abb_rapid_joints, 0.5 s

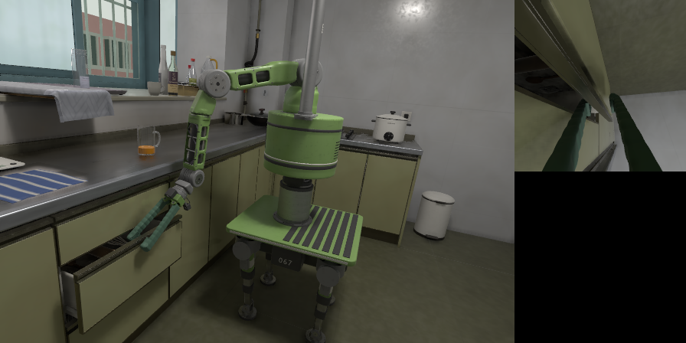R joints -47 95 79 -33 -47 -3, 452 605 167, 16 77 -61, -99 13 -10, 49. Torso joints 28. Camera -270 1359 739, 35 -90 -27, -92 -38 8
MoveAbsJ [-47.4,95.2,79.4,-33.2,-47.5,-3.5], vmax, fine, tool0;
g_MoveTo 49.4;
Set_torso [28.0];

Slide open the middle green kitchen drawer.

g_MoveTo 0.0;
